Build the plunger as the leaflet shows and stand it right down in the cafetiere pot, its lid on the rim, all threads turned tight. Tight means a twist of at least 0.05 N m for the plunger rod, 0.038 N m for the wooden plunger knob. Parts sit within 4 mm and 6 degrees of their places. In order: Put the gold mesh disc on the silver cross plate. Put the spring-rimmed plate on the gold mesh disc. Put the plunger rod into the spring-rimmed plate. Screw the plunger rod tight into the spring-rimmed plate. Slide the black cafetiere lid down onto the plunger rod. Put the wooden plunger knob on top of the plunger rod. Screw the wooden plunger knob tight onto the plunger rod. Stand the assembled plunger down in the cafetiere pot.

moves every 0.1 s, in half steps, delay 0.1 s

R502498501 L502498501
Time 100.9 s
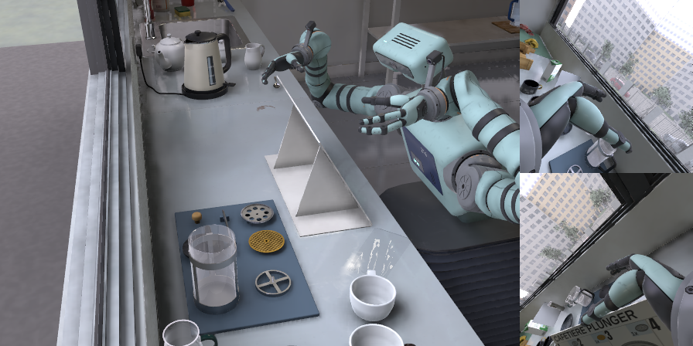C531 R513640607497508400403524504080t513490603i518589604m503590605e552692690 L545613488403509521520497598081t513510603i518411604m503411605e626642447

E491503
E468509
L504496499 E436518
E404527
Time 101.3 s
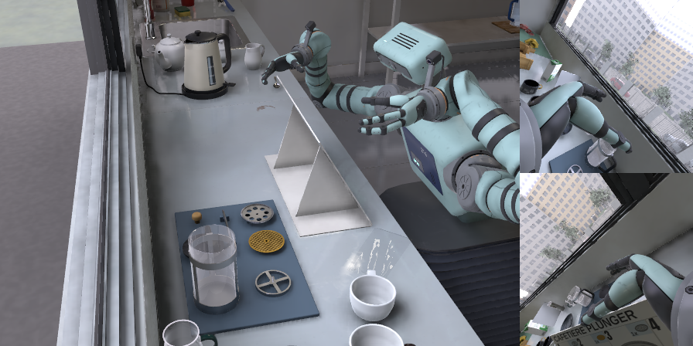C531 R513641607497508400403524504080t513490603i518589604m503590605e553692690 L545613488403509521520497598081t513510603i518411604m503411605e626642447

E379534
E366538
E367537
E382533
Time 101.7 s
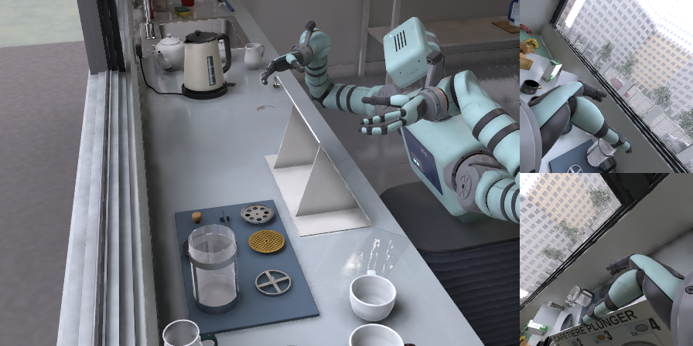C531 R513641607497508400403524504080t513490603i518589604m503590605e553692690 L545613488403509521520497598081t513510603i518411604m503411605e626642447

E409525
E444516
hold
hold
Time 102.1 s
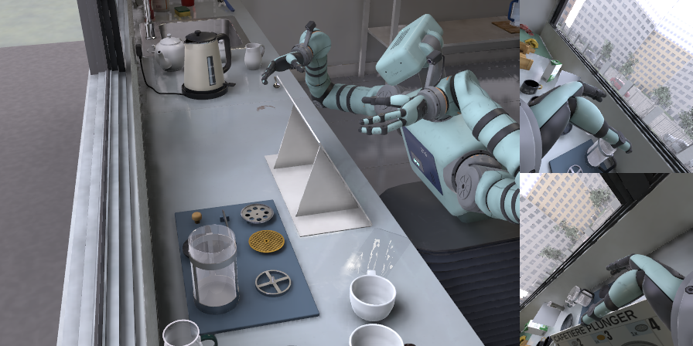C531 R513641607497508400403524504080t513490603i518589604m503590605e553692690 L545613488403509521520497598081t513510603i518411604m503411605e626642447

R503496500
hold
hold
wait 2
R506486501e513480510 L506488501e506488501
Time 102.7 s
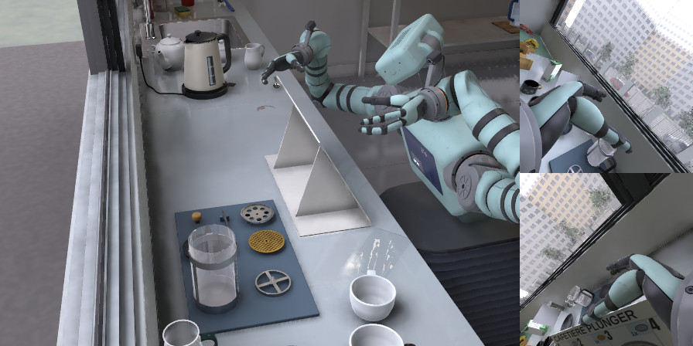C531 R513640607497508400403524504080t513490603i518589604m503590605e553692690 L545613488403509521520497598081t513510603i518411604m503411605e626642447

R508468501500500503500e531452522 L510470500500500503500e515470504
R511454502e540432523 L514454502e525450506
R508446501e537422520 L511446502e530438510
R504446502e532424516 L506448501e530434513
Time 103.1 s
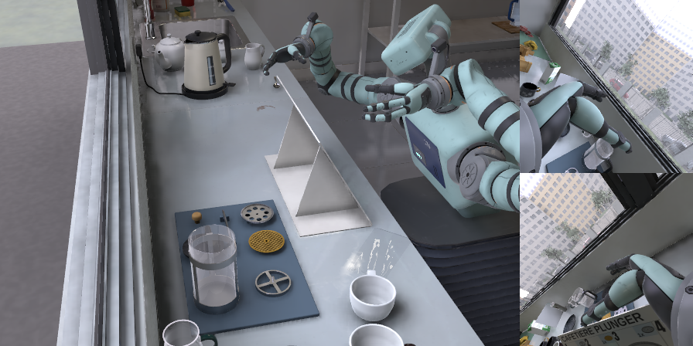C531 R514633607497507400403522504080t513490603i518589604m503590605e558682694 L546605489402508521520497598081t513510603i518411604m503411605e630636448

R500458500e527438510 L502456499e527440510
R499464498e525444506 L499464498e526442508
R500460500e524438509 L499460498e531436512
R500458500e523438508 L502458499e531434514
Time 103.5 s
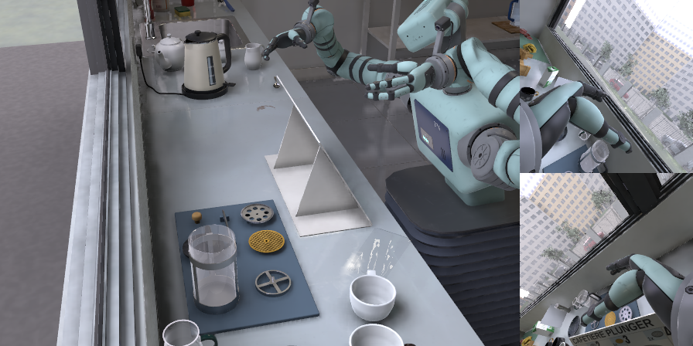C531 R514623607498507400403523504080t513490603i518589604m503590605e564667697 L546596489402508520520497598081t513510603i518411604m503411605e636622451

R500462500e522440506 L502462499e531434514
R500466500e523440508 L499466498e532430519
R497474500e523444508 L497474500e529432518
R496488501500500497500e518458507 L496488498500500497500e522452516
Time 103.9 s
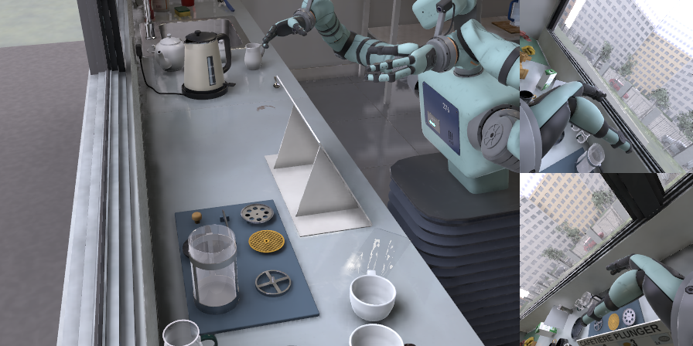C531 R514615607498507400403523504080t513490603i518589604m503590605e570653699 L546587488402508520520497598081t513510603i518411604m503411605e643607455

R497498500e508480504 L498498497e510478510
L499500498
hold
hold
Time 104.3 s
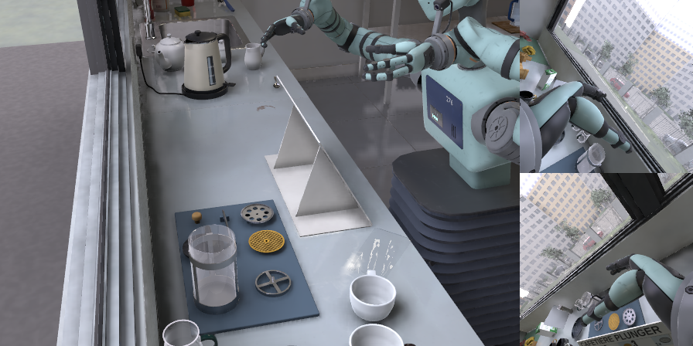C531 R513615607498507400403524504080t513490603i518589604m503590605e572647700 L544588488403509520520497598081t513510603i518411604m503411605e646600457

hold
B500503500
B500508501
B500511502
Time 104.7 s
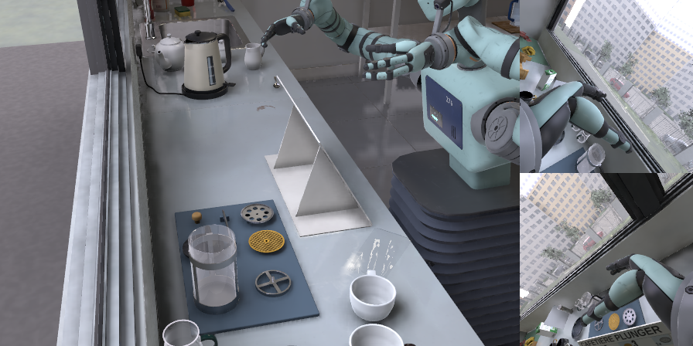C531 R513615607498507400403524504080t513490603i518589604m503590605e572647700 L545587488403509520520497598081t513510603i518411604m503411605e646601456

hold
B500502501
B500501500
B500502500
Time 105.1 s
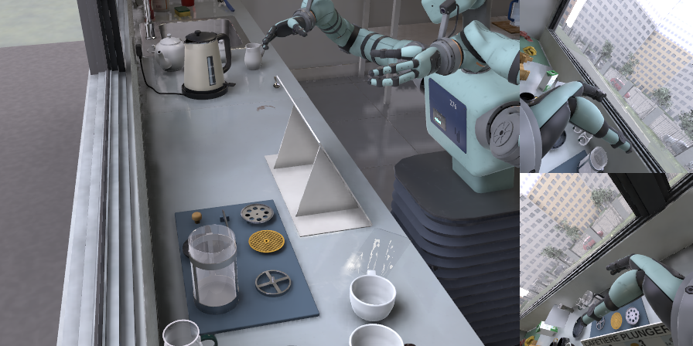C531 R514615602498508400403524504080t513490603i518589604m503590605e572647696 L546588483402509520520497598081t513510603i518411604m503411605e647601453

B500503501
B500504501
B501505501
B501506501
